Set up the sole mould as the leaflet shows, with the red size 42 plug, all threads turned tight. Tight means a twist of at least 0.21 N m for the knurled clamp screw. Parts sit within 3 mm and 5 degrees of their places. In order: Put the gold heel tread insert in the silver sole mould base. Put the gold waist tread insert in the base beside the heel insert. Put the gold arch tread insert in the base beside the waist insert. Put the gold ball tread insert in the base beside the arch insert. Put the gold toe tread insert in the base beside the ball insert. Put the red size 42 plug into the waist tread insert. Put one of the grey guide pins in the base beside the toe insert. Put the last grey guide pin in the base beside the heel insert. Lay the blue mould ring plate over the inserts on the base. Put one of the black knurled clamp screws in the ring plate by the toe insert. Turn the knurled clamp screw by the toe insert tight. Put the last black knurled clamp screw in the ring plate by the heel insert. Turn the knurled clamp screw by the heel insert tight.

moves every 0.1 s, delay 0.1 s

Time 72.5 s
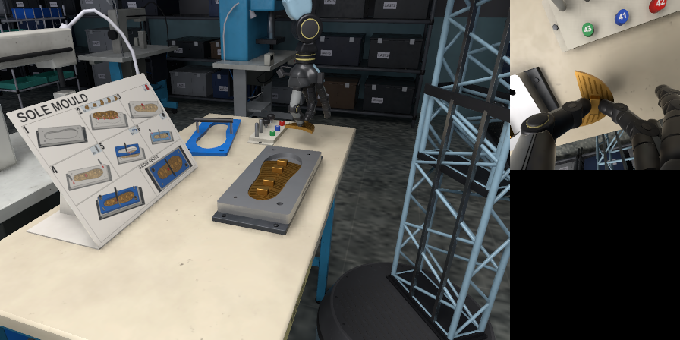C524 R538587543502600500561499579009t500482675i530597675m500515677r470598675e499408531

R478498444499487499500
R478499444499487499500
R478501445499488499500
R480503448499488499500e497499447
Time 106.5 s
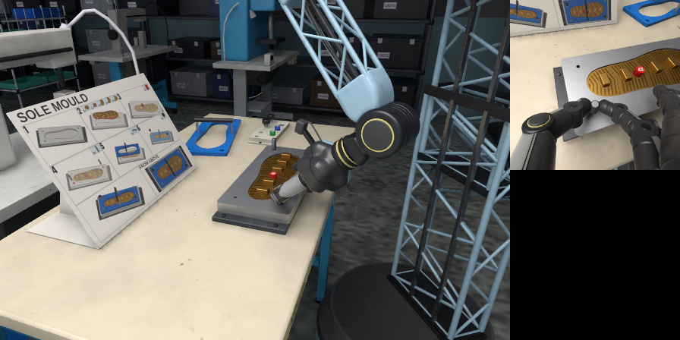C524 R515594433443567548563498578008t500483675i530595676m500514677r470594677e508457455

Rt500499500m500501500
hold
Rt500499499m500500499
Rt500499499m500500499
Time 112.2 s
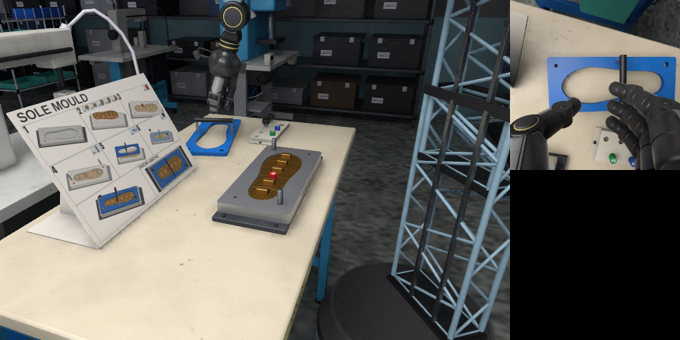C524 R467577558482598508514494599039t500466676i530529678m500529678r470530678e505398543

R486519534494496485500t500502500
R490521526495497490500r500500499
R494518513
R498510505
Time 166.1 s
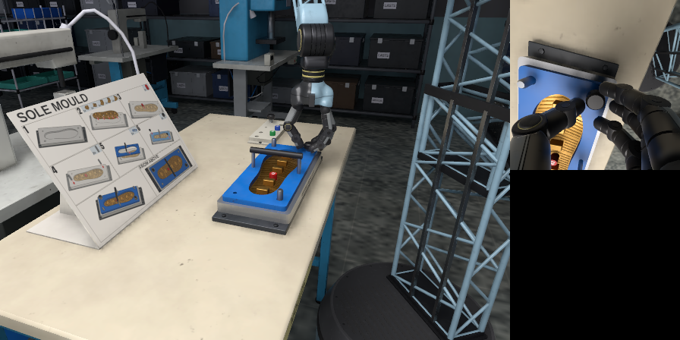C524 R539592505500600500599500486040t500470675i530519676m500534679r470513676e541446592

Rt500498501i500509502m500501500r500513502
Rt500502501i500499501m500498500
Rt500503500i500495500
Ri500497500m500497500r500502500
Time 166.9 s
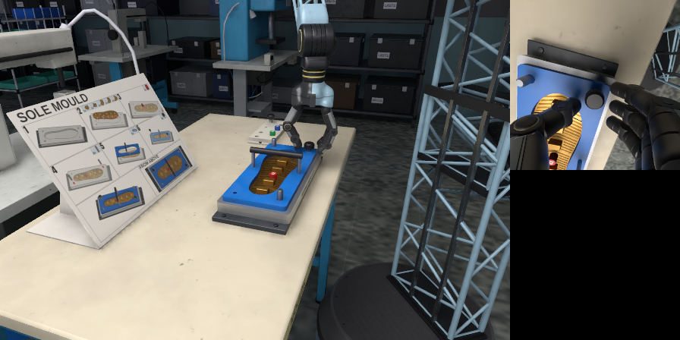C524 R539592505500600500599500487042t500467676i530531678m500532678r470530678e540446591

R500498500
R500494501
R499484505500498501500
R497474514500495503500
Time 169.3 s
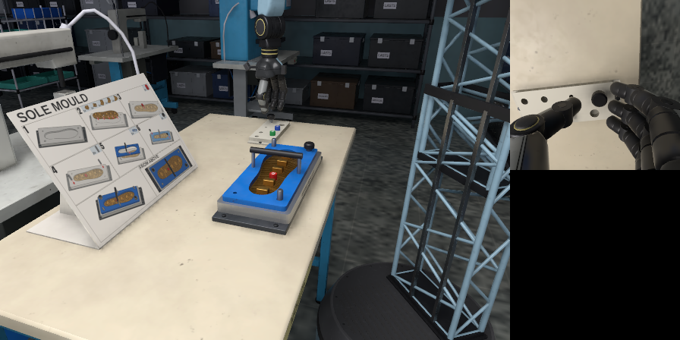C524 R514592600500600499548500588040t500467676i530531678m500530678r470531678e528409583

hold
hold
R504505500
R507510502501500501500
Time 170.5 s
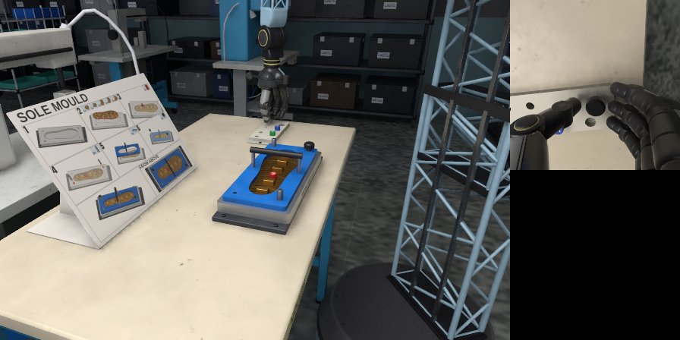C524 R516599600499600501548500588040t500467676i530531678m500530678r470531678e529415585

R500500500t500503500i500496500m500496500r500497500
Rt500505500i500495500m500495500r500495500
Ri500495500m500495500r500495500
Rt500504500i500495500m500495500r500495500
Rt500504500i500495500m500495500r500495500
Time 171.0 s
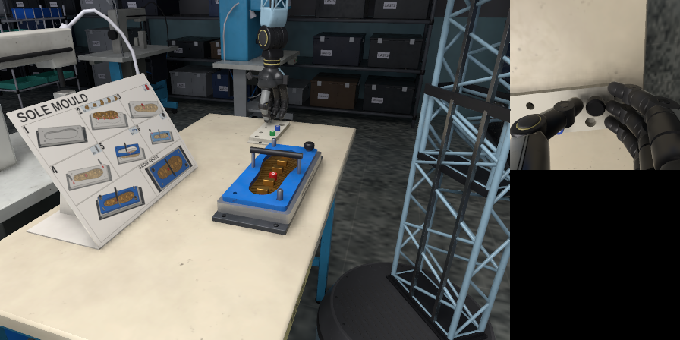C524 R516599600499600501548500588032t500470676i530526678m500526678r470527678e529416585

Rt500504500
Rt500503499i500499499m500498499r500499499
Rt500511496i500495498m500494497r500496498
Rt500518493i500492497m500489496r500492497
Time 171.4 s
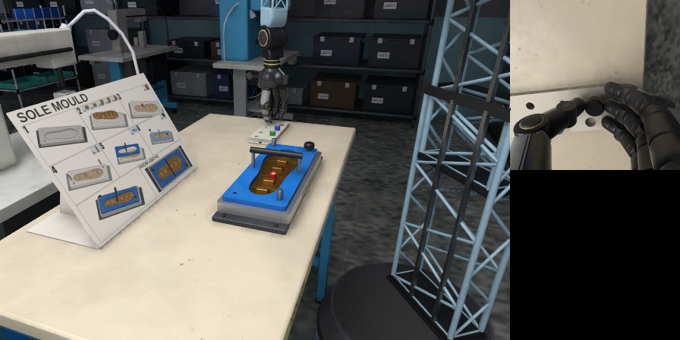C524 R516599600499600501548500588027t500474675i530522678m500524678r470522677e529416585

Rt500516494
R500499500t500513496i500495499m500486496r500495499
R500497500t500509497m500483495
R500492500t500507498m500486496
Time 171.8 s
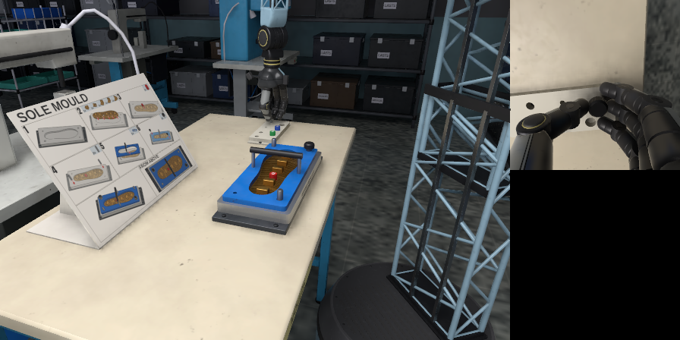C524 R516599600499600501548500588024t500480673i530514675m500527679r470514675e529415585

R500484499500499500500t500505499i500501501m500487497r500501501
R499473494500494500500t500503500i500502501m500488497r500502501
R498462484500486499500t500502500i500503501m500489497r500503501
R495458471500476499500t500501500i500503501m500490497r500503501
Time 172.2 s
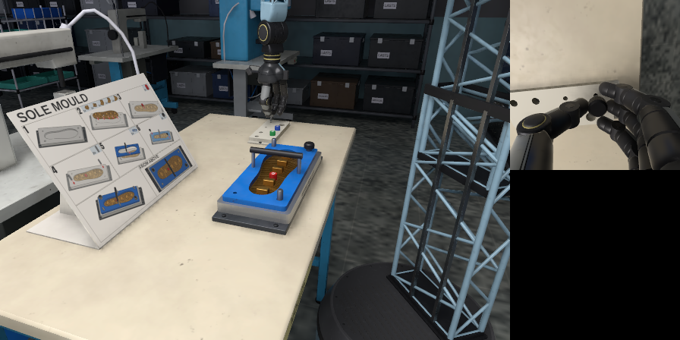C524 R516593599499600501545500589024t500478674i530514676m500526679r470515676e529410584

R493461458500466499500t500501500i500503501m500492498r500503501
R492469449500458499500t500500499i500503501r500503501
R490475445500453499500t500501500m500493498
R490480443499451499500t500501500
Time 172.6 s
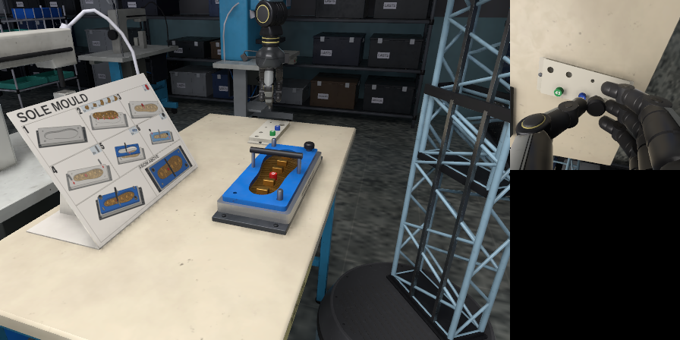C524 R513577582499600501496499600026t500475675i530518677m500524679r470519677e521391570

R490483441499450499500t500504499m500492498
R490486441500449499500i500499500r500499500
R490488440500449499500t500505498
R490491439500449499500
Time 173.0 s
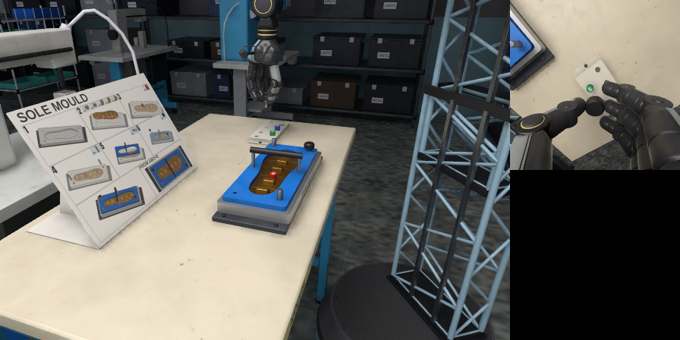C524 R509570558500600501432499573025t500474676i530518677m500523679r470519677e511385550

R490493440500449499500t500505499
R490494440500449499500t500504499m500493498
R489494440499449499500i500501500
R490496439499449499500m500494498r500501500e486497427
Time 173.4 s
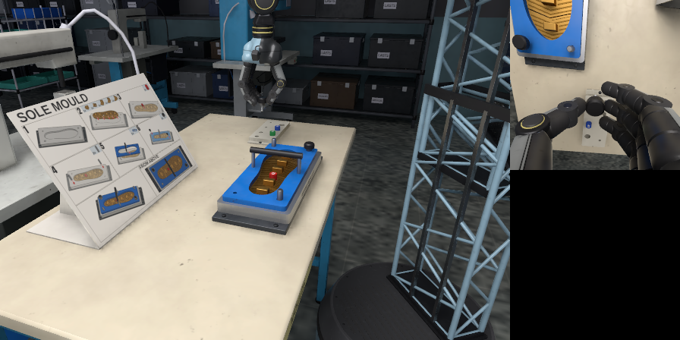C524 R505568537500600501402499519025t500475676i530518677m500523679r470518677e504383530

R490498440500449499500t500503499e490499426
R490499438500447499500e494501425
R489500437500447499500m500493498e498501430
R489501439500449499500t500504499e501502435
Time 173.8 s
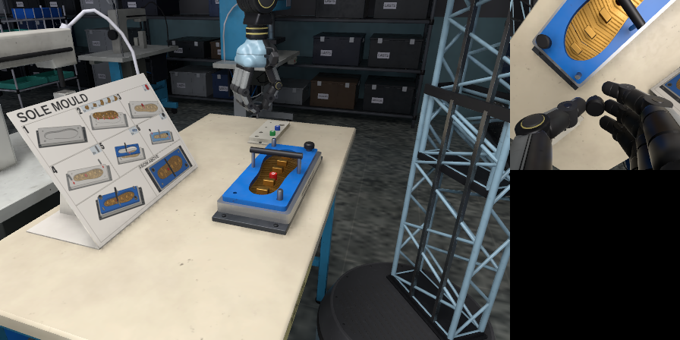C524 R501566510501600501419501442025t500475676i530519677m500523679r470519677e500382495

R490503440500449499500t500505499i500499500r500499500e504503440
R490504440499449499500e506504447
R489505440499448500500e506506456
R489507440499449500500t500504499
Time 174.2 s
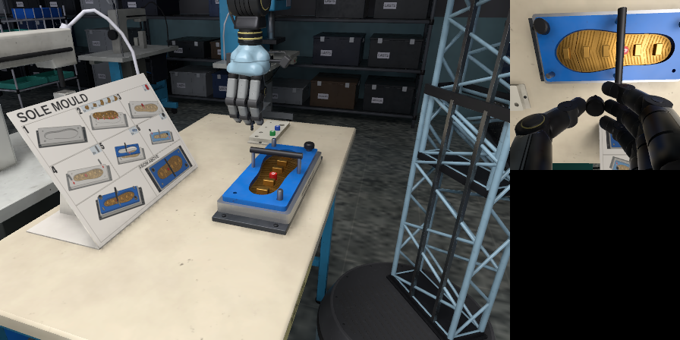C524 R497568488501600501468501405025t500475676i530518677m500523679r470519677e502383478

R490510440499449500500i500501500m500494498
R490512442499451500500t500503499r500501500
R491514446499454500500t500502499
R490516450499457500500
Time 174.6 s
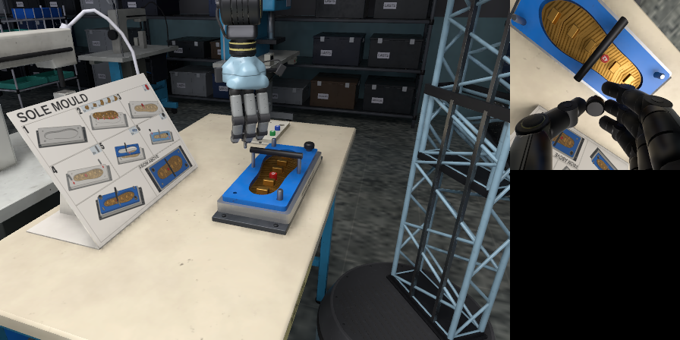C524 R494571464501600501538501408025t500475676i530518677m500524679r470518677e502387469

R490522453499459499500
R492527458499464499500t500505499m500493498r500499500
R495528471499476500500t500507498i500499500e494536502
R498523485499488501500m500492498e498524493
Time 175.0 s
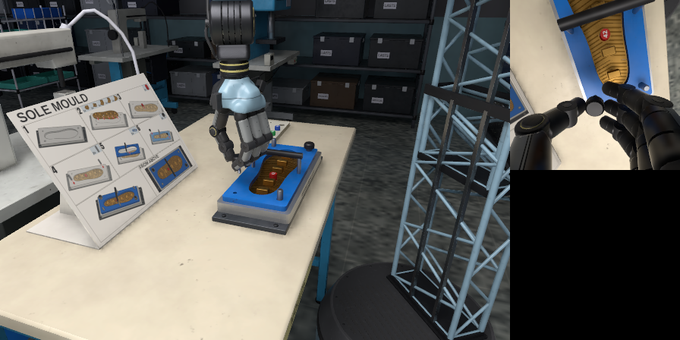C524 R490580445502600502582499443026t500474676i530519677m500523678r470519677e498400478

R499512496499496501500e500511493
Rt500504499m500493498e500504497
R499499501t500503499
Ri500501500r500501500
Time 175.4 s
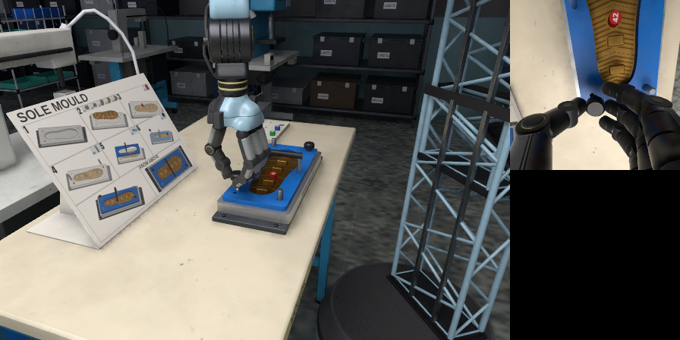C524 R489586442501600501588499452025t500475676i530518677m500524679r470518677e497407477

Rm500494498
R500500500t500503499
Rm500493498
R497500501500500501500t500504499i500499500m500492498
R496501502r500499500
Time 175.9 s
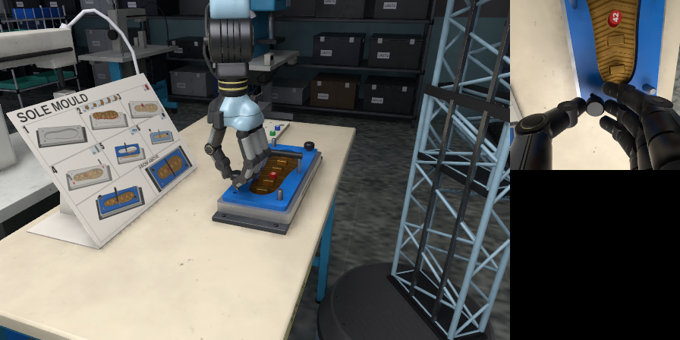C524 R489586442501600501588499452025t500475676i530519677m500524679r470519677e497407477

R496502501t500505499
R499504501
R500504500500500501500t500504499m500493498
R501504500t500503499i500501500m500494498r500501500
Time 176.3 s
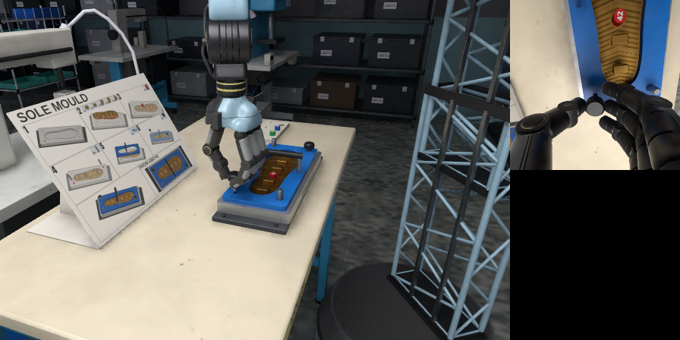C524 R488587442500600501588500452025t500475676i530518677m500523679r470518677e497408476

R500503499t500502499
R500504501m500495498
R500506502m500494498
R501508502t500505499m500494498
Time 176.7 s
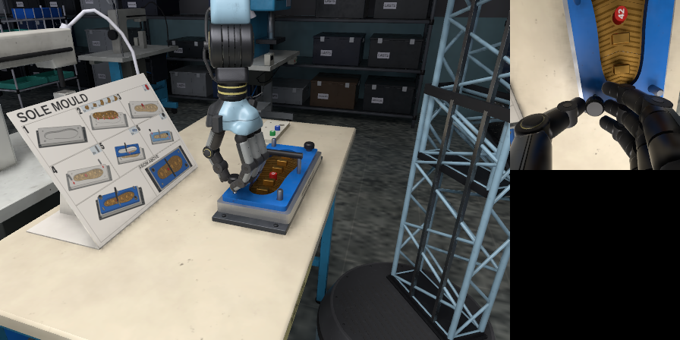C524 R488589442499600501588501452026t500474676i530519677m500523678r470519677e497409474

R501508500t500507498i500499500m500493498r500499500
R500506500
R500504500
R500503500t500505499
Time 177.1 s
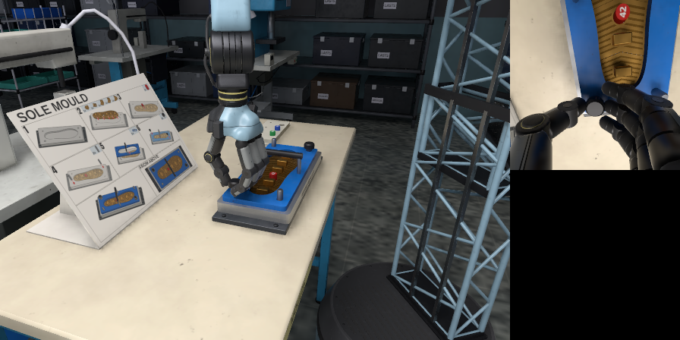C524 R488592442499600501588501452025t500475676i530518677m500524679r470519677e497411474

Rt500503499m500493498
Ri500501500
Rm500494498r500501500
hold
Rm500493498
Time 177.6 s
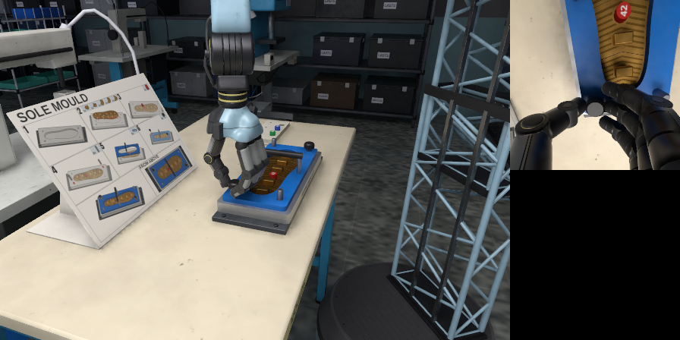C524 R488592442499600501588501452025t500475675i530519677m500524678r470519677e497411473

R500501501500508500500t500504499i500499500m500492498r500499500
R500501500500519500500t500505499
R500501500500533500500
R500500500500543500500m500493498
R500500500500550500500t500504499
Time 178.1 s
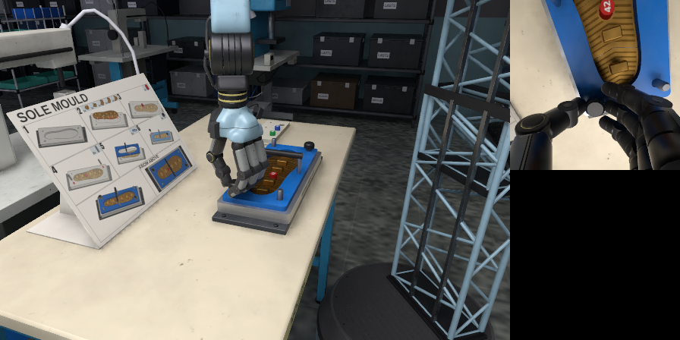C524 R488592442500600501569501427025t500475675i530518677m500524678r470518677e498410469

R500500500500553500500t500503499r500501500
R500500500500555500500i500501500
R500500500500557501500t500502499
R500500500500558501500
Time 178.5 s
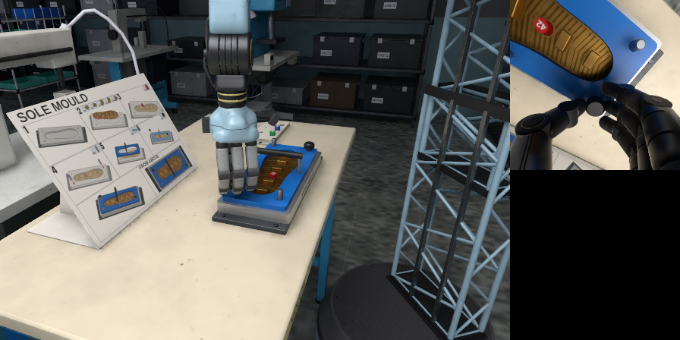C524 R488592442500600500502500400025t500475676i530518677m500524678r470519677e501409460

R500500500500559500500t500503499m500492498
R500500501500559500500t500505499i500499500r500499500
R500500501500559500500t500507499i500498500m500492498
R500500500500559501500r500498500
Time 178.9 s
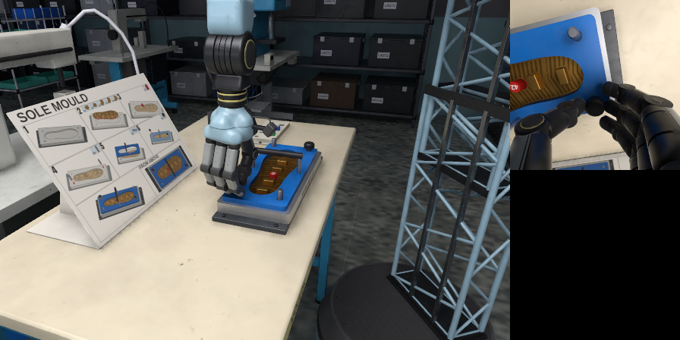C524 R488592442500600500428500431025t500475676i530518677m500523679r470519677e503408454

R500500500500560500500r500499500
R500501500500560500500t500504499i500501500m500493498
R500501501500559500500t500502499r500502500
R500501500501559501500t500501499i500502500m500494498
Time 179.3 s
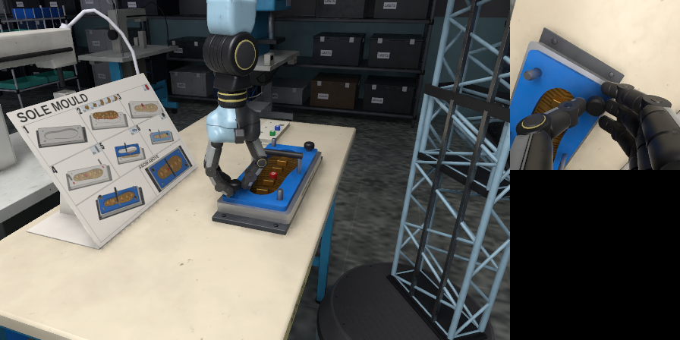C524 R488592442500600500400500507025t500475676i530517677m500524679r470517677e504408451

R500501500501559500500m500495499
R500500500500560500500i500502501r500501501
R500500501500560500500t500504499i500500501m500493498
R501500501500559501500t500506499i500499500r500499500
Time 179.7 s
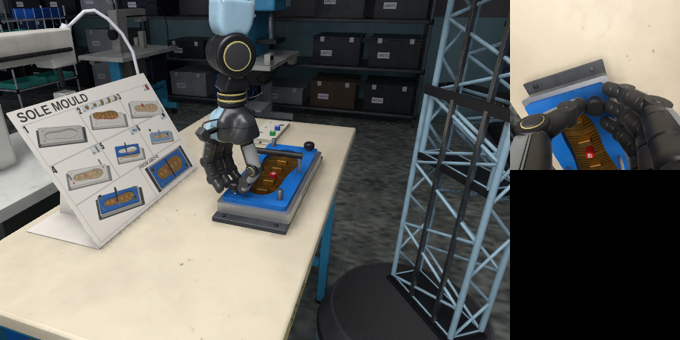C524 R488592442500600500438500579026t500474676i530519678m500523679r470520678e505408448

R501501500501559500500r500498499
R501500500501559500500
R500500500500560500500t500504499m500494498r500499500
R501501500500559501500t500503499i500501500m500494498r500501500e502500496
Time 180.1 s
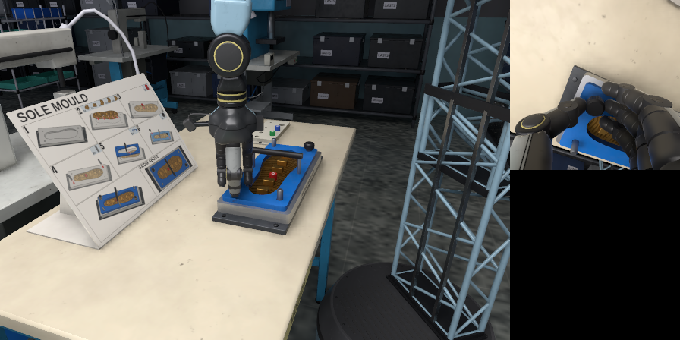C524 R488592442500600500516499599025t500475676i530518678m500523679r470518677e507408445

R501501500500559500500t500502499m500495498
R500500500500559500500
R500500500501560500500
R500500500501560500500t500505499i500499500m500494498
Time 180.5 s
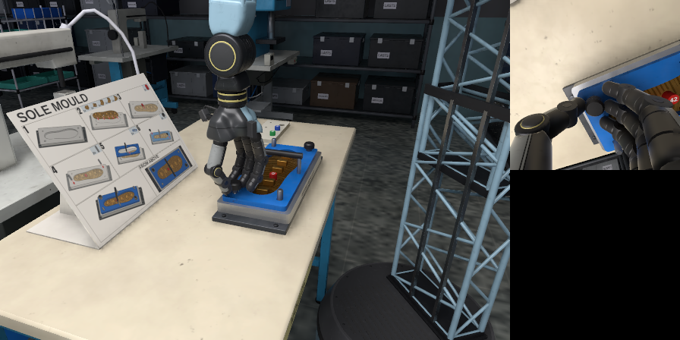C524 R488592442500600500584500554026t500474676i530519678m500523678r470519677e508409442

R500500499500559500500t500506498m500493498r500499500e510502481
R500500500500557500500t500507498i500498499r500498500e510502482
R500500500500549500500m500492498
R500500500501537500500t500506499r500499500
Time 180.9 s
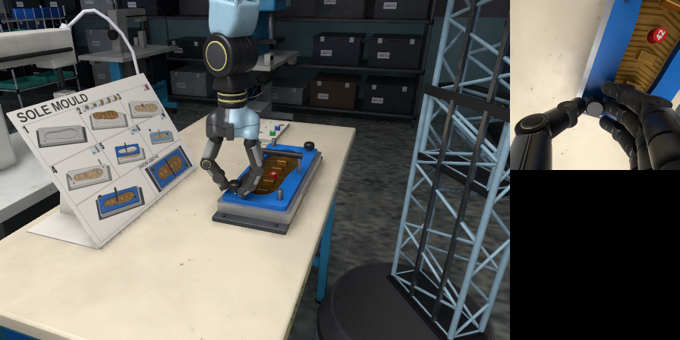C524 R488592442500600500597500477025t500475675i530518677m500523678r470518677e512410434

R500500500501521500500t500505499m500493498
Rt500504499i500501500r500501500
Rt500504499m500494498
Rt500503499
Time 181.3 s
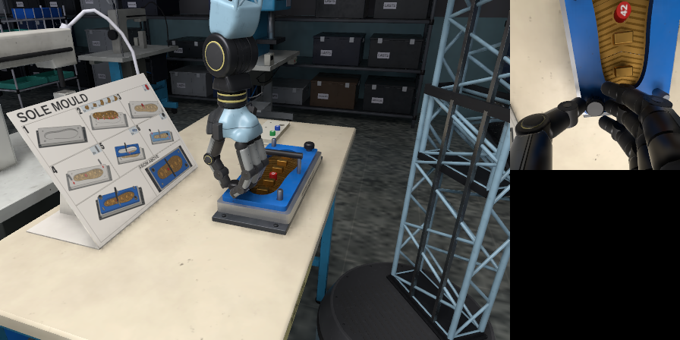C524 R488592442500600501588500452025t500475676i530518677m500523679r470518677e515411430

Rr500501500
Rt500501499m500497499
Rt500501500m500500501r500499500
Rt500499500m500501500r500501500
Ri500501500
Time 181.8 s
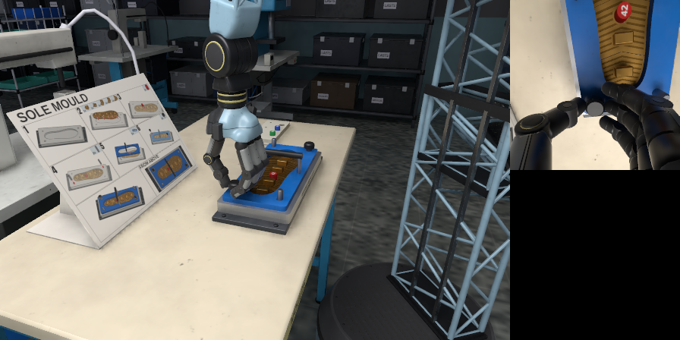C524 R488592442500600501588500453028t500474676i530518677m500525679r470519677e515411430

R500500501499492500500t500499500i500502500m500501499r500502500
R500500501499482500500t500498500i500503500m500502500r500502500
R500500501500467500500t500494500i500507500m500505500r500506500
R500500500500454500500t500493500i500509501m500506500r500509501
R501500499500444500500t500496500i500508501m500504500r500508501
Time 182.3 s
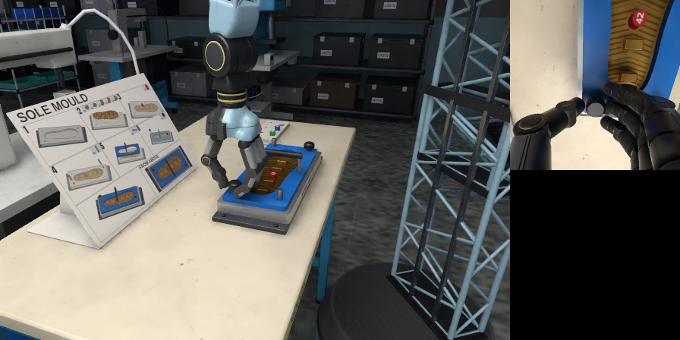C524 R488592442500600500599500483034t500470676i530523677m500528679r470523677e512410436

R500500501500440500500i500505501
R500500501500438500500r500503500
R500500500499437499500i500502500
R500500500499437499500
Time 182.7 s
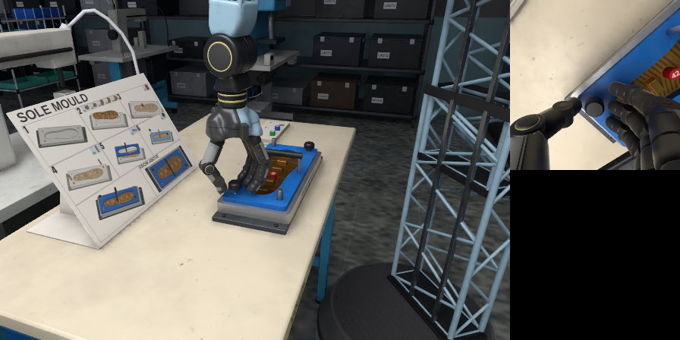C524 R488592442500600501579500562040t500467676i530529678m500531679r470530678e508409443

R500500500500438500500
R500500501500438500500
R501500500500437500500
R500500500499437500500
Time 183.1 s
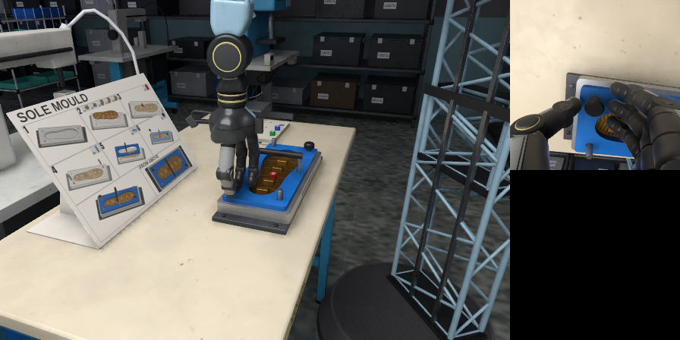C524 R488592442500600501503499600040t500467676i530531678m500531679r470530678e506409446

R500500500499438499500
R500499501500438499500
R501500500500437500500
R500500500500437500500
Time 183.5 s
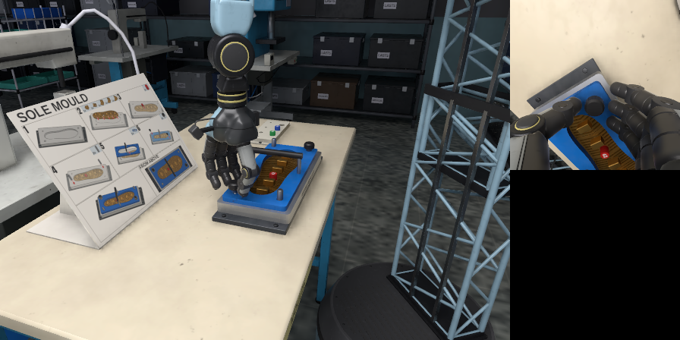C524 R488592442500600501425500566040t500467676i530531678m500531679r470530678e505408449

R500500501500438500500
R500499501500438499500
R500500500500437499500
R500500500500437499500
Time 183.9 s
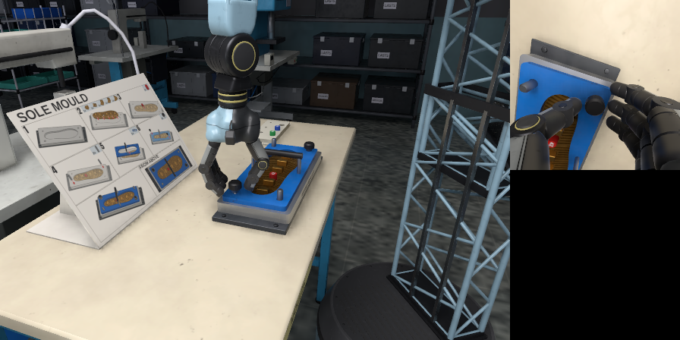C524 R489592442500600501401500484040t500467676i530531678m500531679r470530678e504408451

R500500500499438500500e494501515
R500500500499438500500
R500500500500434500500
R500501501500434500500
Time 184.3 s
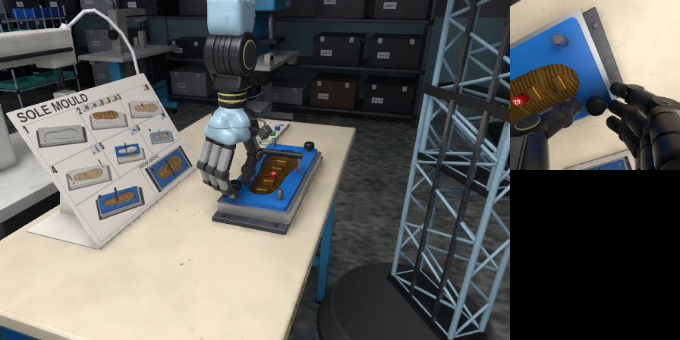C524 R488592442500600500448500414040t500467676i530531678m500531679r470530678e502409457

R500500499500439499500
R500500501500442499500
R499499500500445500500
R500499500499448500500
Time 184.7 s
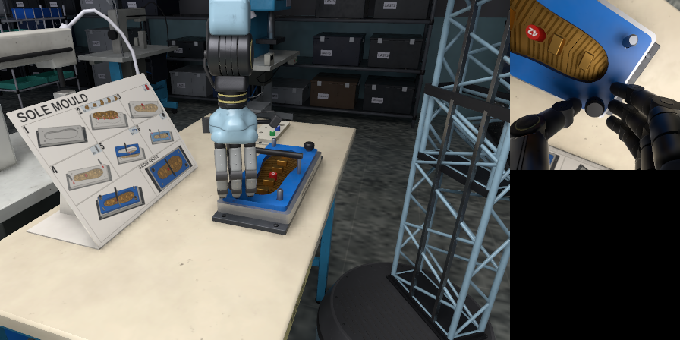C524 R489592442500600501530500405040t500467676i530531678m500531679r470530678e499410466

R500500498500451500500
R500500500500453500500
R499500500500454500500
R500500501500455499500e496505520
